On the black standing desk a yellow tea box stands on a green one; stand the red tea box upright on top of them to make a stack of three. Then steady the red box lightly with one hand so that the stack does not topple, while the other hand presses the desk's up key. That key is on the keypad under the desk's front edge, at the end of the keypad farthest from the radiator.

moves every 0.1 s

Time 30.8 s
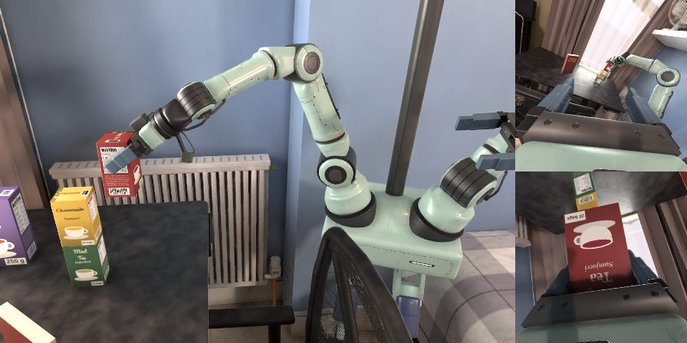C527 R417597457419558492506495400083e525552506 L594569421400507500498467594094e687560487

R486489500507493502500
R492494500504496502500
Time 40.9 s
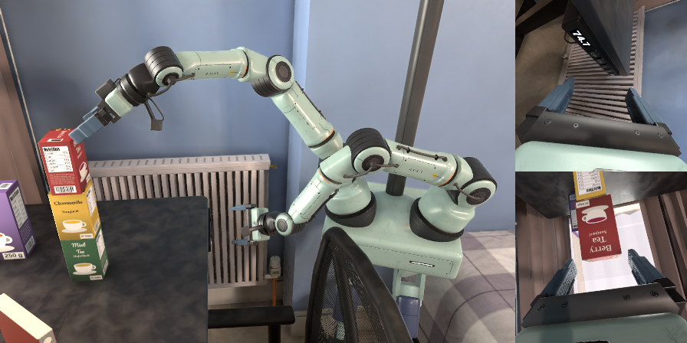C527 R402579459419557490511499401094e509560510 L480682519429543557494417555094e565596474

R522475502 L504489500
R513485501 L502493499
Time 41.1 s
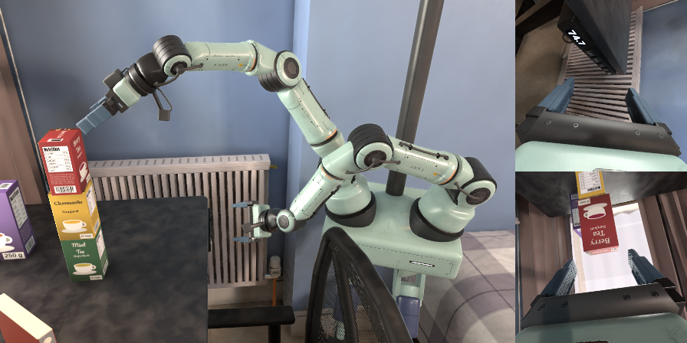C527 R406574460419557490511500401094e513557509 L481680519429543557494417555094e566594474

L501497500
hold
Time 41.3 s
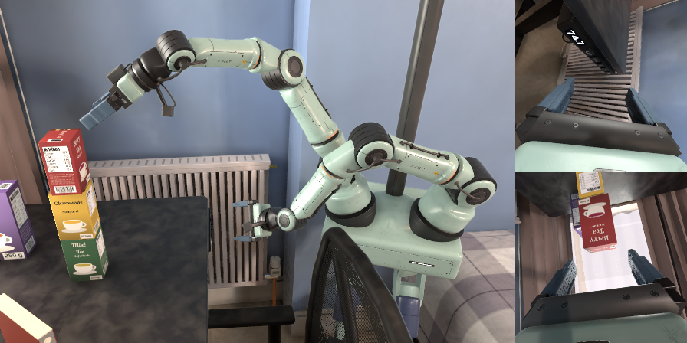C527 R409571460419557490511500401094e515556509 L482679519429543557494417555094e566594474

hold
hold
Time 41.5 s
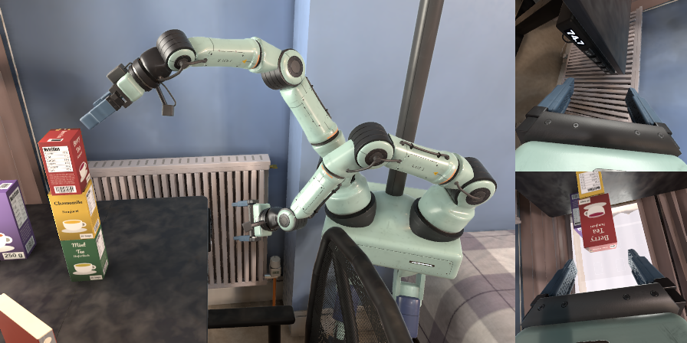C527 R409571460419558490511500401094e515556509 L482679519429543557494417555094e566594474

hold
hold
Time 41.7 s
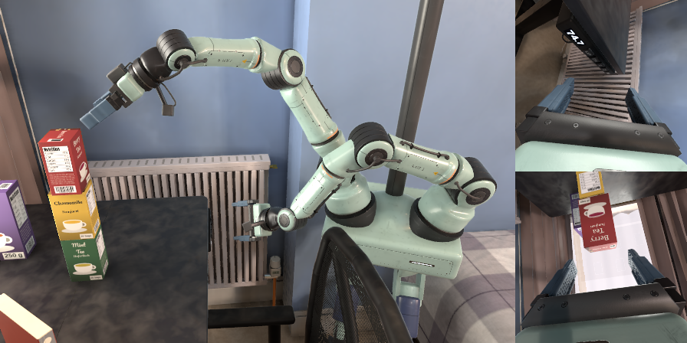C527 R409571460419558490511500401094e515556509 L482679519429543557494417555094e566593474

hold
hold
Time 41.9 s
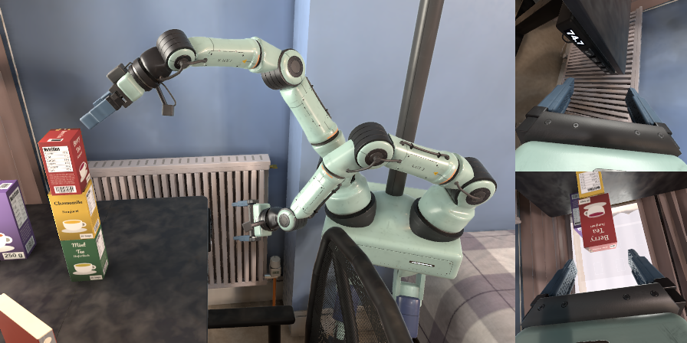C527 R409571460419558490511500401094e515556509 L482679519429543557494417555094e566594474

hold
hold
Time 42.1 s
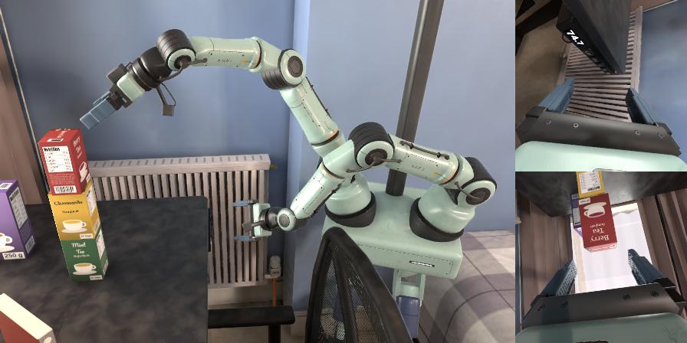C527 R409571460419558490511500401094e515556509 L482679519429543557494417555094e566594474

done
